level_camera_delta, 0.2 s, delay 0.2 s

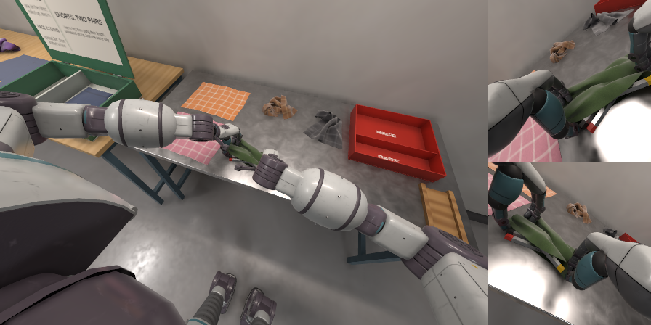R 94 649 373, 0 100 5, 34 -4 94, 0, tips 22 54 151, 29 71 154, 5 67 153. L -59 650 502, 2 100 2, -56 2 -83, 56, tips 21 -20 153, 30 -96 154, 6 -96 154. Base. Head 24 57. Camera 672, 0 84 54, 100 0 0

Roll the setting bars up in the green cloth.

R504487504499500500500t503524489i500480492m501493497 L495480500500500500501t499500500i500499501m500500500 E500500
